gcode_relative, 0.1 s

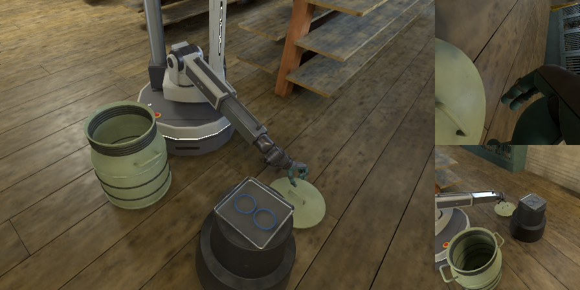R 606 555 175, 46 35 -82, -61 79 0, 50, tips 15 15 122, 24 80 123, 6 80 123, -9 31 78, -18 32 70. Camera 1348 95 1181, -70 5 -71, 4 100 3

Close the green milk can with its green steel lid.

G91 G1 X1.3 Y1.9 Z-8.3 A0.0 B0.0 C0.5 S45.5
M100 (thumb) 0.0 3.0 0.0
M100 (middle) 0.0 -1.7 0.2
